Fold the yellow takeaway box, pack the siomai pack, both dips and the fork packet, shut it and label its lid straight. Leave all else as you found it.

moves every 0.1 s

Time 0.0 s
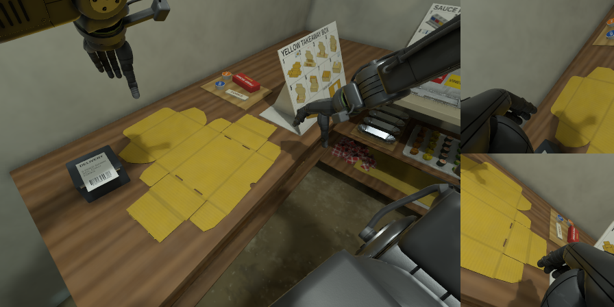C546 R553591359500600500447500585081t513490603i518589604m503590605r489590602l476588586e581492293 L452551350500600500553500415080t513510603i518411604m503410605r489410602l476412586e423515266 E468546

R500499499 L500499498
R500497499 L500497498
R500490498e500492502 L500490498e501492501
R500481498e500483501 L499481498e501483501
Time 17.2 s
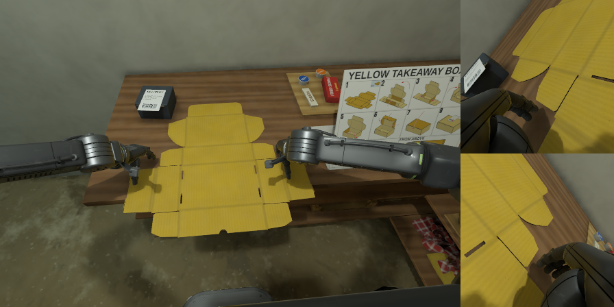C554 R543638345515599494489508599081t513490603i519588604m503590605r489590602l476588586e608573292 L436639340495600494475493403080t513511603i520411604m504412606r492467556l483468551e386554275 E495553

R491493442504475508500 L495488532498498470500e502500503
R489498440503474508500 L495492534499497470500e503518502
R489500439503473508500 L495493536499496469500
R488500436503472509500 L494495536499496468500
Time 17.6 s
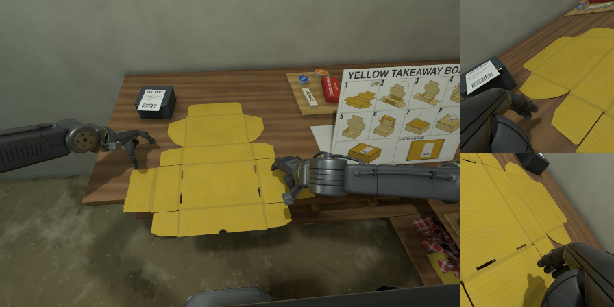C554 R539634324506600503456500590081t513490603i518589604m503590605r489590602l476588586e617570282 L435635354533594490476498403080t513511603i520411604m505410605r492467556l483468551e386559276 E495553

R488501433503471509500 L495496535500496466500
R488501436503472509500 L496496533500496466500
R492502454502479507500 L498498524500496473500
R496502475 L499499512501498484500
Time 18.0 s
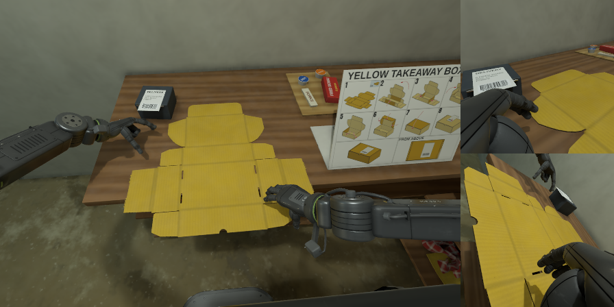C554 R535635304495600508430491571081t513490603i518589604m503590605r489590602l476588586e624568271 L435633366566574491481505402080t513511603i520411604m505410605r492467556l483468551e393576278 E495553

hold
hold
hold
hold
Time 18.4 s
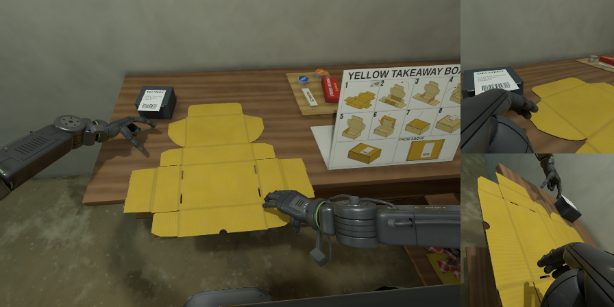C554 R534635301493600507428490569081t513490603i518589604m503590605r489590602l476588586e624568270 L435633367571570492482507402080t513511603i520411604m505410605r492467556l483468551e394578279 E495553

hold
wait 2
R500501500
hold
R501500499
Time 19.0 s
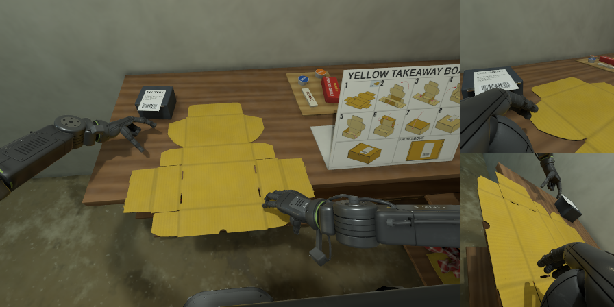C554 R534635302493600507428490569081t513490603i518589604m503590605r489590602l476588586e624568270 L435633367571570492482507402080t513511603i520411604m505410605r492467556l483468551e394578278 E495553

hold
hold
R500500499 B499500500
B493498502
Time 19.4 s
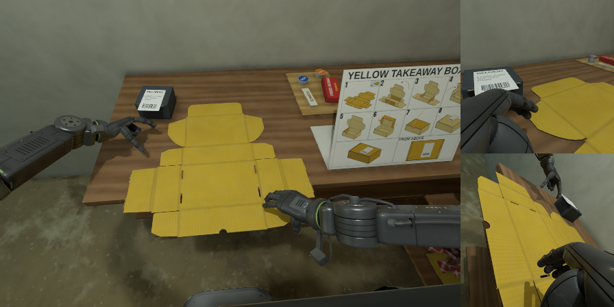C554 R534635301493600507428490569081t513490603i518589604m503590605r489590602l476588586e624568269 L435633367571570492482507402080t513511603i520411604m505410605r492467556l483468551e394578278 E495553

B488495503
B488495503
hold
hold
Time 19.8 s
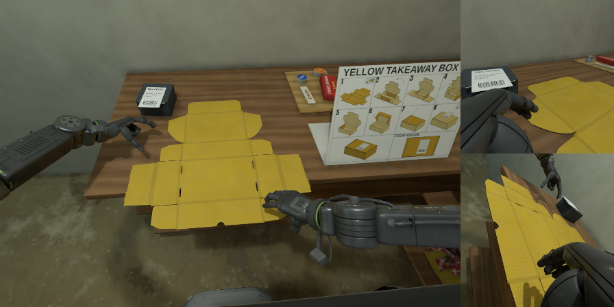C553 R534635302493599507428490569081t513490603i518589604m503590605r489590602l476588586e623568271 L434632367570571493482507402080t513511603i520411604m505410605r492467556l483468551e393578280 E495553

hold
hold
hold
hold
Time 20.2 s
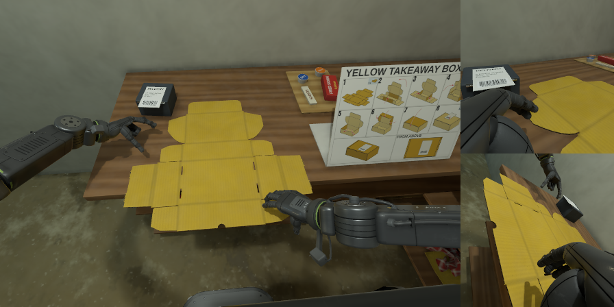C554 R534635301493600507428490569081t513490603i518589604m503590605r489590602l476588586e624568269 L435633367571570492482507402080t513511603i520411604m505410605r492467556l483468551e394578278 E495553

hold
hold
hold
Rt503502501
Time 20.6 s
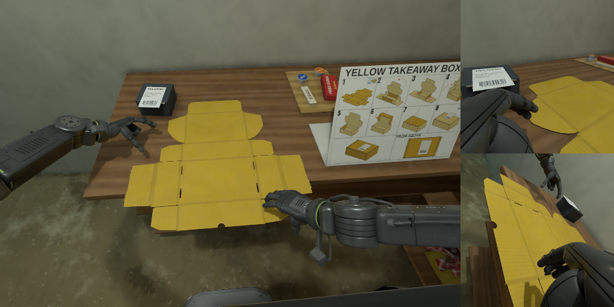C554 R534635302493600507428490569081t513490603i518589604m503590605r489590602l476588586e624568269 L435633367571570492482507402080t513511603i520411604m505410605r492467556l483468551e394578278 E495553

Rt525517502i501508497m500506499r500502499
Rt547543492i502520489m500514497r499510496l498503498
Rt546566476i504525484m500529489r498517493l495508494
Rt518575462i503521483m500529486r496527483l492513489
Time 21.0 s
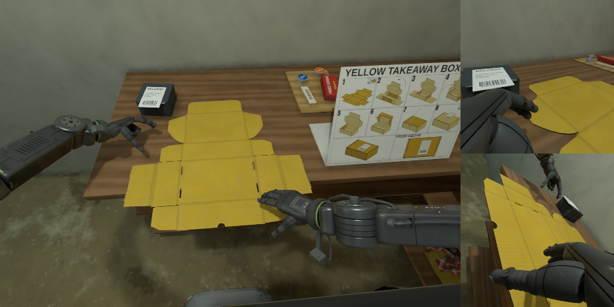C554 R534635302493600507428490569059t565540590i521611592m503612599r488604597l474591583e624568270 L435633367571570492482507402080t513511603i520411604m505410605r492467556l483468551e394578279 E495553

Rt489560465m501518489l492514486
Ri501505494m501509492l495509491
Rt487513493m500506494r499505495l497504495
Rt493504499i501504496l499502497
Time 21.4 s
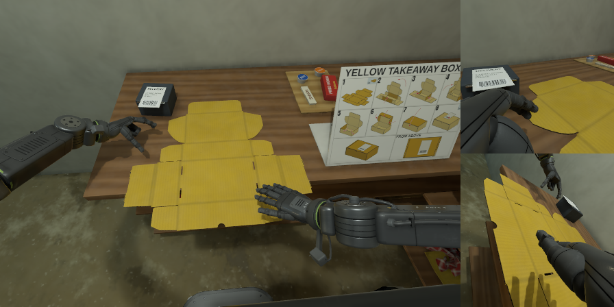C554 R534635302493600507428490569024t549586563i522617586m504627587r485621583l467602573e624568270 L435633367571570492482507402080t513511603i520411604m505410605r492467556l483468551e394578278 E495553

R498506498m500503497r500501498l499502497 L501501504501496497500
R495520496t498501499r500501498 L501505513504489490500e511522498
R491532494t499501499i500502497 L502509522506481483500e520537496
R490539493500499501500i500502497r500502497 L501512527507477480500e528545496
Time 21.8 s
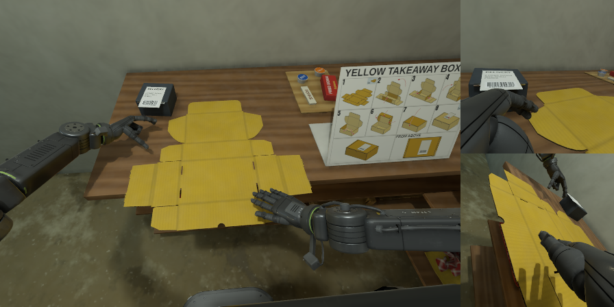C554 R532643301493600507428490569025t547587563i522619583m504629586r485620584l467602573e622572271 L435634373579561506498513401080t513511603i520411604m505410605r492467556l483468551e397584278 E495553

R491538494 L501512529507475478500e536546498
R495534497 L502513529508474478500e543544501
R498529499r500502497 L502512523507478481500e542535503
R500526501 L501509513504485488500e529521503
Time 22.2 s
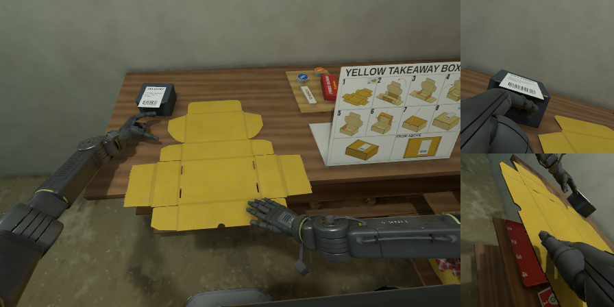C554 R530655300492599507428489568025t547587563i522619583m504629585r486620584l467602573e618579273 L436637383586539533528518406080t513511603i520411604m505410605r492467556l483468551e410598278 E495553

R500521500r500501499 L507505506e518511502
R500513500r499501498 L519502505e516508503
Rr499501498 L531501508e520508506
Rr499501498 L537501510
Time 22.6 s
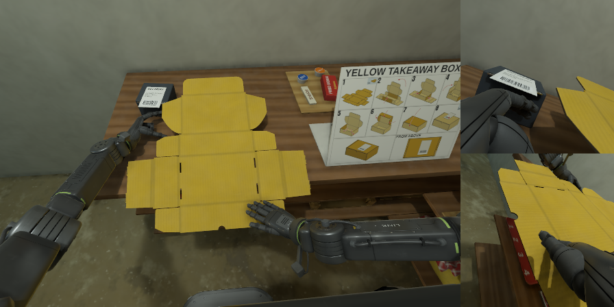C554 R530659300492599507428489568024t547587563i522619583m504629585r485621583l467602573e617582273 L443639386586536536532518407080t513511603i520411604m505410605r492467556l483468551e417602279 E495553

L538501512
Rr500501497 L537500514
Rr500501497 L531500513
Rr500501497 L519499509
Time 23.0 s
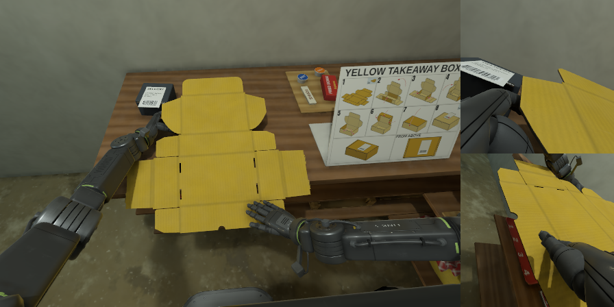C554 R530659300492599507428489568024t547587563i522619583m504629585r485621583l467602573e617582273 L455639391586536537532518407080t513511603i520411604m505410605r492467556l483468551e425603284 E495553

Rr500501496
R499500499r499501496
hold
Rr499500500
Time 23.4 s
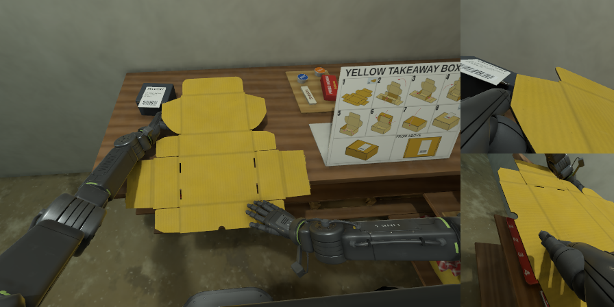C554 R530659300492599507428489568025t547587563i522619583m504629585r485622580l467603573e617582273 L456639392586536537532518407080t513511603i520411604m505410605r492467556l483468551e427602285 E495553

Rr500500502
Rl500501499
Rm499499501 L499499499
Rl500501498
Rl499501498
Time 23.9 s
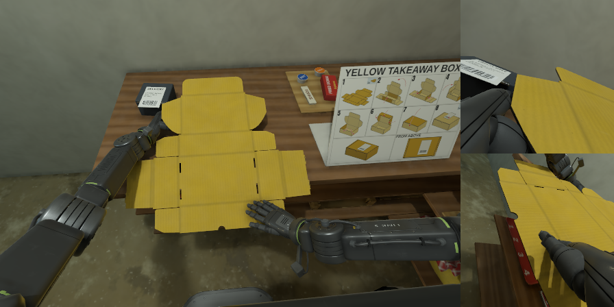C554 R530659300492599507428489568024t547587563i522619583m504629585r485622581l467603572e617582273 L456639392586536537532518407080t513511603i520411604m505410605r492467556l483468551e427602285 E495553

Rm500499501
Rl500501499
Rr501499501l500501498
R499499500i500501498
R492492501501501501500m500499502
R483484502503502502500i500502497
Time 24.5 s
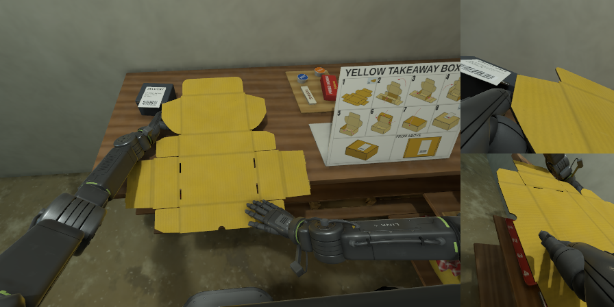C554 R530658300492599507428489568024t547587563i522619584m504629586r486621582l467602573e617583273 L456639392586536537532518407080t513511603i520411604m505410605r492467556l483468551e427602285 E495553

R474478504504503504500i500502497m500500501
R469478506505503504500m500500499
R461486511505504505500r500501500
R453495517506505505500m500500499e465530521
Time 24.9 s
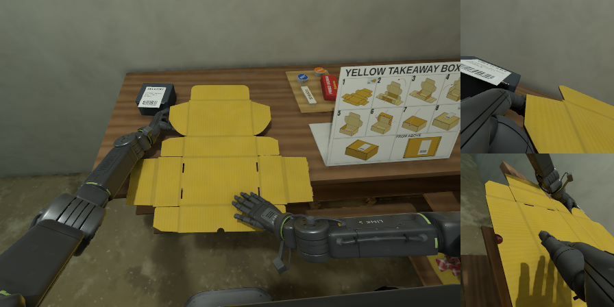C554 R517651304487598514432481571023t547587563i522619584m504627589r486622582l467602573e612587277 L456639392586536537532518407080t513511603i520411604m505410605r492467556l483468551e427602285 E495553

R447502521506506505500m500499500e457534523
R444504523507506505500m500499500r500500499e452534521
R444505522507506506500m500503496r500499500e450533516
R445506521506506506500r500500499e450530512
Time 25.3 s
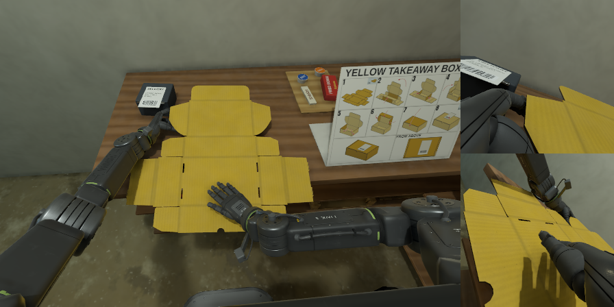C554 R498653312482596522439471574022t547587563i522619584m504625591r486621582l467602573e596599284 L456639392586536537532518407080t513511603i520411604m505410605r492467556l483468551e427602285 E495553

R458511517505505504500m500505494r499500500e459524507
R474519511e471517502
R486524507
R491525505 L501498498
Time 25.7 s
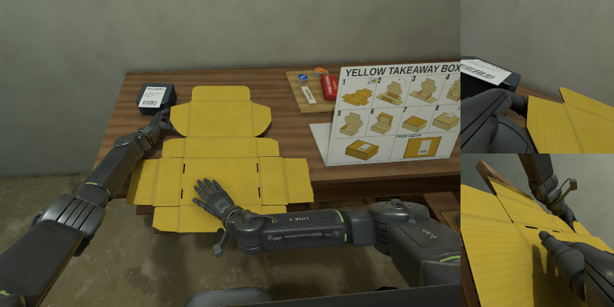C554 R488658317480594527442466574025t547587563i522620582m503631584r484623580l467602573e584606286 L456639392586536537532518407080t512510603i520411604m505410605r492467556l483468551e427602285 E495553

R494521504i501502498m500497504r501499501 L507492501500501500500
Rm501496504r501498503l500500499 L514486504499502500500
Ri502499500m502496504r502498503l501497503 L517477503498508499500t502501500
Rm502495505l500499501 L516470497496515498500t503500500
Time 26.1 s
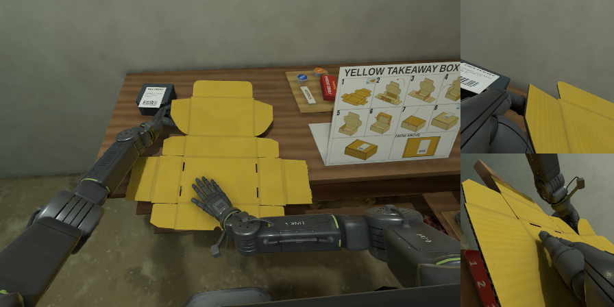C553 R486660318478592531444462573028t547587563i522623578m502633580r484626576l467604570e582609284 L460634393588536531527517405080t510511603i520411604m505410605r492467556l483468551e426601287 E495553

Rm502494506r502495507l500497503 L514467489495520497500t504500500
Ri502497503m503494507r502494507l500498501 L513469482494523497500
Ri502498502m503493507r502493509l500496503 L513474476494523498500t506501500
Ri502498502m503492508r502491511l499498501 L513477473494523499500t506503500
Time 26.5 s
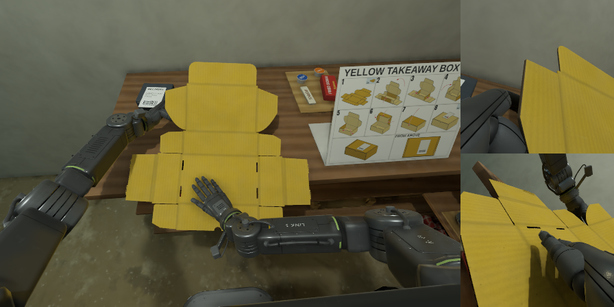C553 R486660318477592533444460573028t547587563i522621581m503634579r485627575l467604570e582609284 L465623385594534505501510401080t510507604i520411604m505410605r492467556l483468551e420595289 E495553

Ri502498500r502490512l500496503 L514482470494524501500t506504499e486484504
Ri501498501r502489513l499498501 L515486469494525503500t506505499e489483507
Ri501499499m502490511r501487515l499496502 L514492467494525506500t507507498
Ri500499499m502487514r501485517l499498500 L514497466495524509500
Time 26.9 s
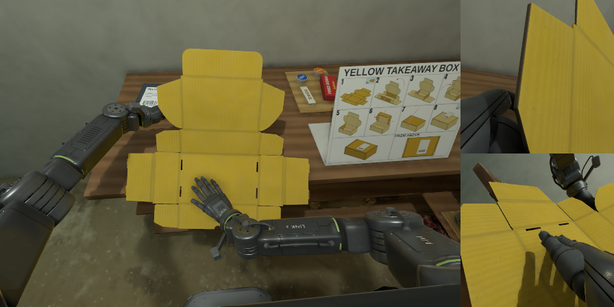C553 R486660318477591534444459572028t547587563i524620581m504635576r486629572l467605568e582609284 L470619375590537478475504403080t512505605i520411604m505410605r492467556l483468551e415590291 E495553

Rm502488514r500484519l499497502 L513501465497522512500t506510497
Ri499501500m502485517l499497503 L513504464499520514500t504512496
Ri499502500m502486516r500483519l499497504 L511511466502516518500t504512496
Ri498501501m502483518r500483519 L509518470506511522500t504511496
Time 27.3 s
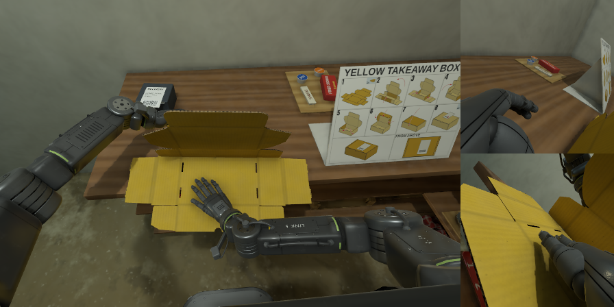C553 R486661318477592532444460573027t546588562i524623578m504631582r486624580l466603570e582609283 L475621360572553456451495413080t517511603i520411604m505410605r492467556l483468551e411587290 E495553

Ri498499502m501487514r500484516l499497504 L507524476511506524500t501509496
Ri498497504m501489512r500484514 L507526481514504524500
Rr500484514l500498503 L506527487516502523500t497502499e488489497
Ri499497504m502489512 L506527493516501522500t495498501
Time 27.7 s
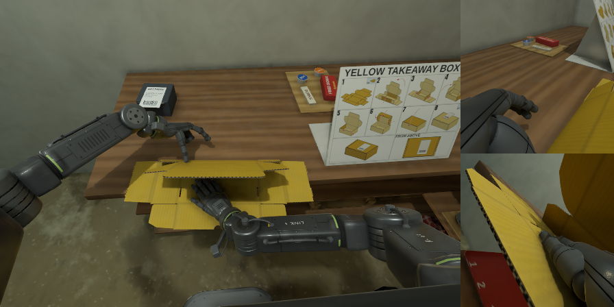C553 R486660319477592531443461573026t546588562i522622579m504630584r485622581l466602572e582609284 L477630354553576462449494414080t518519600i520411604m505410605r492467556l483468551e406584288 E495553

Ri499497504r501484514l501498503 L504524496515500517500t495496502
Ri499496505 L504520497512500512500t495495502
Ri499497504m502488512l501498503 L502514497508500506500t495493503
Ri499496505 Lt493489504
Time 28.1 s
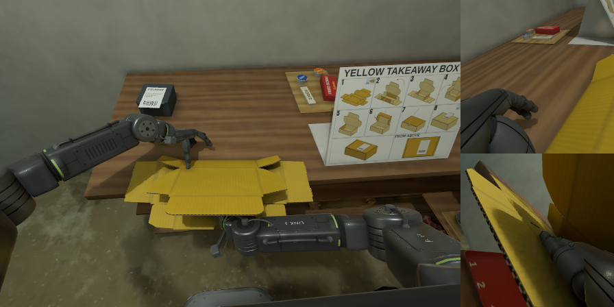C553 R486660319477592531443461573026t546587563i522622580m504630584r485622582l466602573e582609285 L478637354539589474449497414080t518522598i520411604m505410605r492467556l483468551e404581288 E495553

Rl501499502 L500508499502500500500t491485505
Ri499495506m502488512l501500500 Lt491483506
Ri499494506m502487512 Lt491481506
Rm502487513 L500506500502500498500t489479506
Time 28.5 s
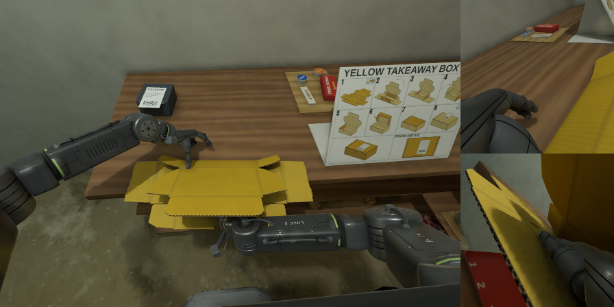C553 R486660319477592531443461573025t546587563i522621581m504629585r485621582l467602573e582609285 L478637354537589474449496414080t517520599i520411604m505410605r492467556l483468551e405581289 E495553

Rl501500500 L501497500496503493500t490477506
Ri499496504 L503486501489507486500t490477505
L502476504484507478500t496482504
Rr502485514 L499468509482503473500t497491502
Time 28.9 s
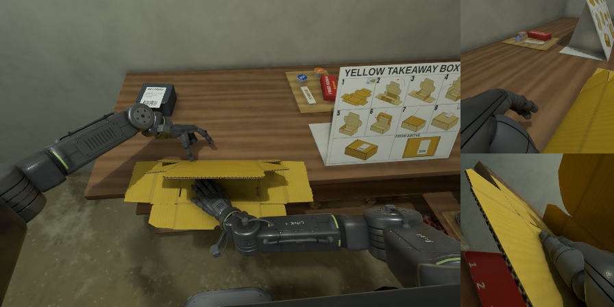C553 R486660319477592531443461573026t546587563i522621580m504630585r485621582l467602572e582609284 L478631354548577459443493418073t508496605i520411604m505410605r492467556l483468551e407582289 E495553

Ri499495505l500501500 L495466516482499471500t498499500
L493467524483495470500t497505499
Rr501486513 L491475534488489472500t499508499
Ri499495506m501487512l499500499 L489484541494482476500t502510499
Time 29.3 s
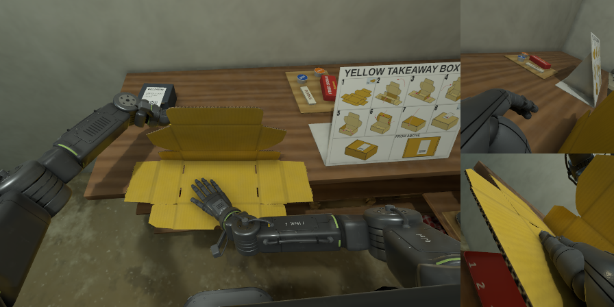C553 R486660319477592531443461573025t546587563i523621580m504630585r485622582l467603572e582609284 L477620363573549452447497415077t505500605i520411604m505410605r492467556l483468551e415585293 E495553

Ri499495505 L486493542500476483500t504510498
Ri499495506 L484499540504472489500t505509498
Rm501486513 L482504536506469494500t505508498e490512486
Ri499494506r501486512 L480506532507468498500t504506499
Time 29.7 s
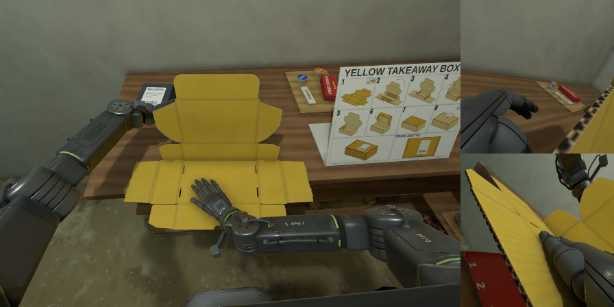C553 R486660318477592531443461573025t546587563i522621581m504629585r485622582l466603571e582609284 L472619377590540481477506403080t511511603i520411604m505410605r492467556l483468551e418589292 E495553

L468504522508479507500t503502500
Ri499494506 L453501511508492517500
R502503499r501486512l500500501 L442499503507503525500
R504492500493499496500i499494507 L439499498506508528500t500499500
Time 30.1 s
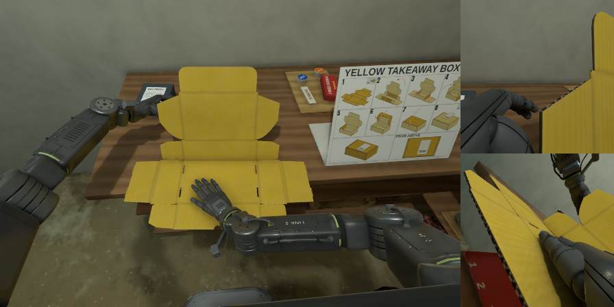C553 R486659318478592531443462573023t546587563i522619582m504628587r485620584l466604571e582608284 L456621381581559494485512402080t513511603i520411604m505410605r492467556l483468551e410587289 E495553

R513479502492495495500 L445503491508511528500
R525468505492490494500r501488509l500500499e529462524 L454506482512513526500e475484489
R536459507493486494500i500503497r501491506e539447526 L466510472517515524500
R540454508494484494500i501505495m499505496r500505496 L474513467519516522500
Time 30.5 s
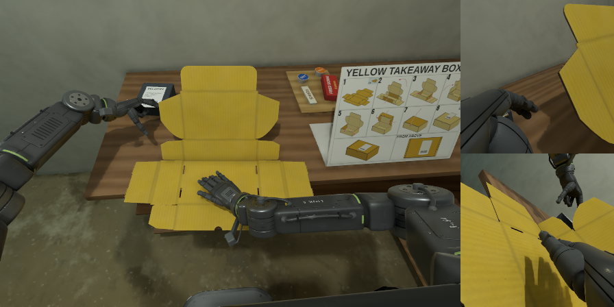C554 R495648319480596522433471568017t546587563i522617586m505616597r487606595l466602573e591598290 L439624374557582495465519408080t513511603i520411604m505410605r492467556l483468551e401580284 E495553

R541452509494483494500i501505495m499511490r499511492l500501499 L479516464520517521500
R539454509494483495500m499511489r499511491 L480518464521517521500
R529466507495488497500i500501499r499508493 L480519463521517520500
R516482503m500503497r499505495l500501498 L481518464520516519500
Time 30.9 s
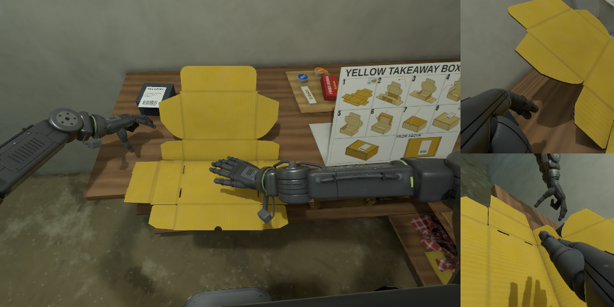C554 R506634322482598513420478556024t546587563i522621582m504628586r485620584l466603572e604577294 L431631362535593508442528424080t513511603i520411604m505410605r492467556l483468551e392582272 E495553

L487513474514511514500
L494506486507506507500
Rl500501499 L499502496
hold
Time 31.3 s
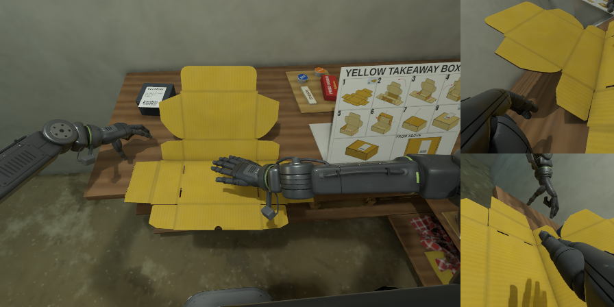C554 R507633323483598512420479556025t546587563i522621582m504629586r485621582l467603572e605575294 L428634358527595515433529431080t513511603i520411604m505410605r492467556l483468551e388582266 E495553

hold
Rl500501498
hold
hold
Rl500501499 L501500499
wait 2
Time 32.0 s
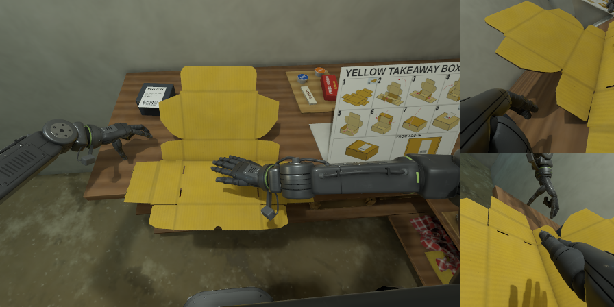C554 R507633323483598512420479556025t546587563i522621582m504629586r485621582l467603572e605575294 L429634358527595514433529431080t513511603i520411604m505410605r492467556l483468551e388582266 E495553

Rl499501498
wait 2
Rl500501499
hold
Rl500501499
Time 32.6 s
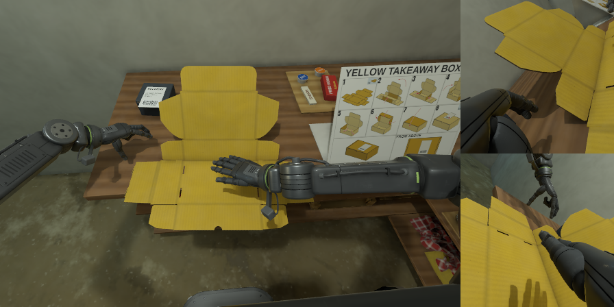C554 R507633323483598512420479556025t546587563i522621582m504629586r485621582l466603572e605575294 L429634358527595514433529431080t513511603i520411604m505410605r492467556l483468551e388582266 E495553

Ri500501498l500501498
Rt504498501i500499500
Rt517482511i499492509m500494506r501491508l500498502
Rt517457526i499484514m501481514r502457519l502479514
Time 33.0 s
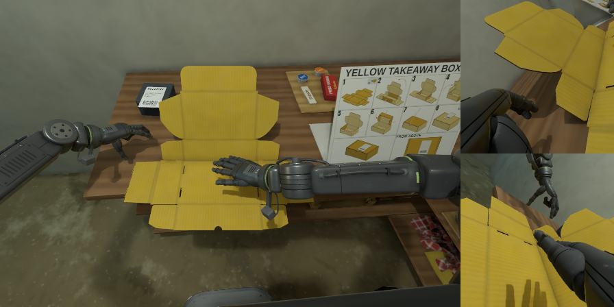C554 R507634323483598512420479556026t552584565i522617586m504628587r485620584l467602573e605575294 L429634358527595514433529431080t513511603i520411604m505410605r492467556l483468551e388582266 E495553

Rt497434538i498478517m501472517r505423501l510445509
Rt460423532i499478513m501472513r506426468l515435483
Rt455442517m501479506r505457456l511454464
Rt463465503r502488470
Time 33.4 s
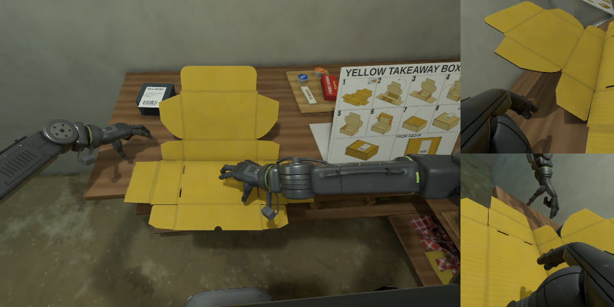C554 R507634323483598512420479556080t525499606i520591604m505593605r492534562l481533558e605575294 L429634358527595514433529431080t513511603i520411604m505410605r492467556l483468551e388582266 E495553

Rt483484497l504499486
Rt492494498r500500497l501500496
hold
Rr500500499
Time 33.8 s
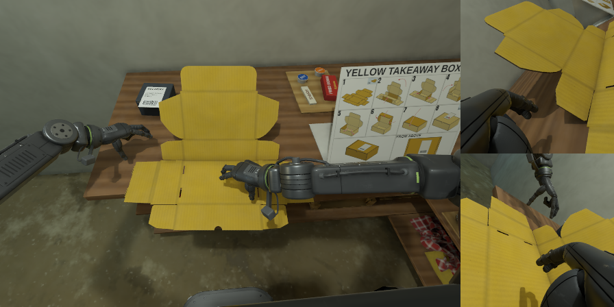C554 R507634323483598512420479556081t513490603i520589604m506590605r492534556l482533551e605575294 L429634358527595514433529431080t513511603i520411604m505410605r492467556l483468551e388582266 E495553

hold
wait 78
Re501511493
Re502522486
Re502530480
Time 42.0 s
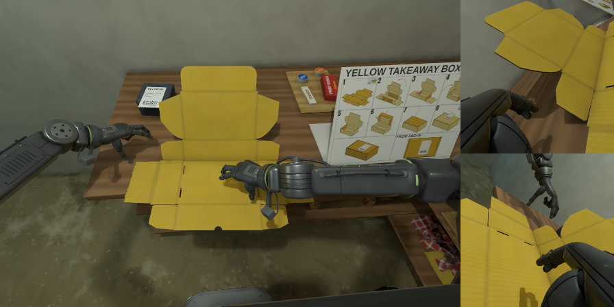C554 R507633323483598512420479556081t513490603i520589604m506590605r492534556l482533550e606578292 L429634358527595514433529431080t513511603i520411604m505410605r492467556l483468551e388582266 E495553

Re500531479
Re498532478
Re496532477
Re496526481
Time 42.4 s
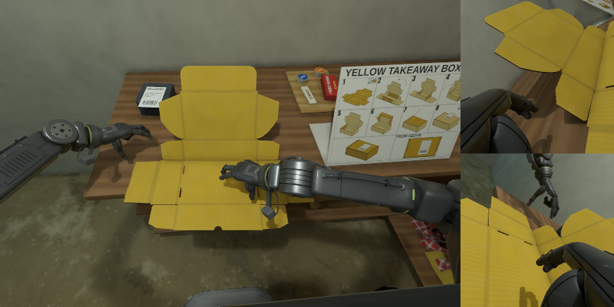C554 R507633323483598511420479556081t513490603i520589604m506590605r492534556l482533550e606589284 L429634358527595514433529431080t513511603i520411604m505410605r492467556l483468551e388582266 E495553

hold
hold
hold
hold
hold
